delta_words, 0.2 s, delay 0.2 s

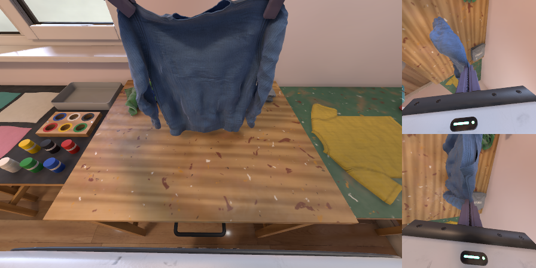R 138 63 371, -3 89 46, 1 -46 89, 2. L -144 59 374, 57 73 38, 0 -46 89, 3. Base. Camera 1307, 0 77 63, 100 0 0

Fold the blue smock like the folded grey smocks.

R right 1 up 4 near 1 tipaway 1 cw 1 tipright 2 close 2 L left 1 near 1 tipaway 0 open 2 B500500500
